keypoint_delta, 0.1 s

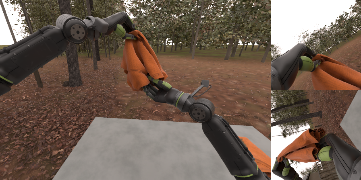R 54 133 460, -77 -60 21, -19 53 83, 0, tips 17 52 119, 23 60 127, 3 53 124, -13 50 122, -27 51 109. L -6 -22 506, 61 52 59, -37 85 -37, 0, tips 22 -44 122, 21 -60 128, 1 -50 126, -13 -47 122, -28 -49 109. Base. Head 5 22. Camera 620, 0 38 93, 100 0 0

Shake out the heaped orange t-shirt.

R512488500485520500490517502t504527482i496470486m501490494r500500500l500500500 L490502501495505499495506500t500463476i497535484m504513493r500500500l500500500 B500500500 E500501
